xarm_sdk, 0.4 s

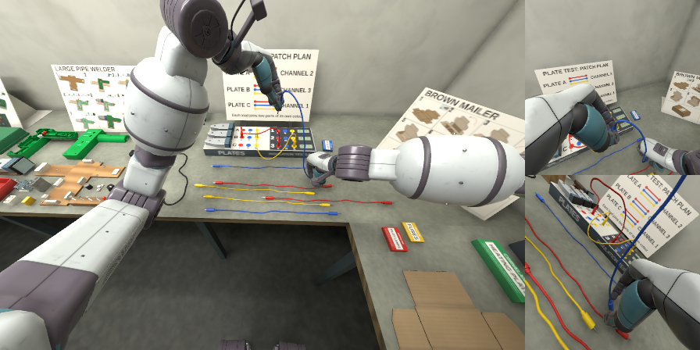R 648 -182 810, 6 -10 -99, 96 29 3, 14, tips 21 34 153, 23 82 155, 8 54 93. L 679 -21 1110, -8 -51 -86, -99 13 2, 0, tips 21 -44 153, 24 -70 155, 9 -55 79. Base. Camera 222 3 1352, 63 3 -78, 4 -100 0
right.set_servo_cartesian([648.5, -182.0, 810.3, 178.2, 6.5, 106.6])
right.set_gripper_position(102)
right.move_thumb(21.2, 33.7, 153.2)
right.move_index(23.2, 82.5, 154.7)
right.move_middle(8.5, 54.2, 93.1)
left.set_servo_cartesian([679.0, -20.8, 1109.9, 178.8, -31.0, -97.0])
left.set_gripper_position(0)
left.move_thumb(20.7, -44.2, 152.8)
left.move_index(24.4, -70.4, 154.8)
left.move_middle(8.9, -55.1, 78.9)
base.move(0.0, 0.0, 0.0)

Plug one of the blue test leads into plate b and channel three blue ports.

right.set_servo_cartesian([650.5, -181.0, 810.3, 178.2, 6.5, 106.6])
right.set_gripper_position(62)
right.move_thumb(21.2, 38.7, 153.2)
right.move_index(23.2, 78.5, 154.7)
right.move_middle(8.6, 54.1, 92.6)
left.move_thumb(23.2, -59.8, 147.7)
left.move_index(26.5, -55.5, 149.8)
